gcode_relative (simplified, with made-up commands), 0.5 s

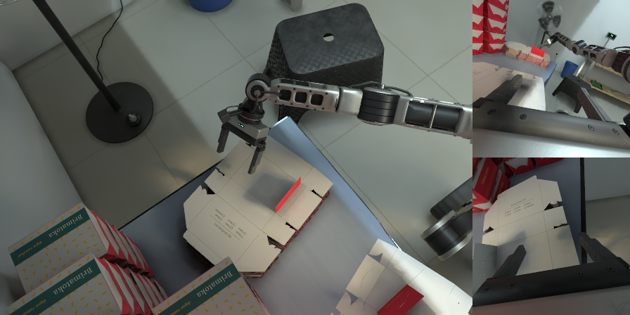R 561 -602 617, 62 30 -73, 25 -95 -17, 106. L 316 64 672, 17 -98 -7, -97 -18 14, 110. Camera 725 -189 1636, -15 -37 -92, -82 56 -10

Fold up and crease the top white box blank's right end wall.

T1 G91 G1 X-0.8 Y7.3 Z-24.0 A-0.1 B0.1 C0.1 S103.0
